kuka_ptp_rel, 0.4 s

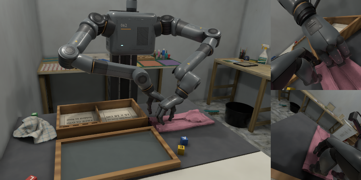R joints 48 45 -80 116 54 -46 2, 409 35 57, -2 -6 -100, 14 99 -6, 35, tips 17 21 123, 26 73 124, 6 72 125, -15 72 121. L joints 67 53 -89 102 103 -34 -43, 503 46 62, 0 -1 -100, 0 100 -1, 35, tips 17 -21 124, 26 -72 125, 6 -73 125, -15 -73 121. Torso joints 727. Base. Camera 1278 -391 541, -88 31 -36, 32 95 4

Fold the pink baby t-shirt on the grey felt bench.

R: PTP_REL {A1 -1.31, A2 -0.51, A3 -1.44, A4 -3.40, A5 2.34, A6 5.43, A7 -6.88}
R: GRIP(35.0)
L: PTP_REL {A1 -1.02, A2 -3.30, A3 -1.68, A4 -3.56, A5 -0.09, A6 1.96, A7 -1.32}
L: GRIP(35.3)
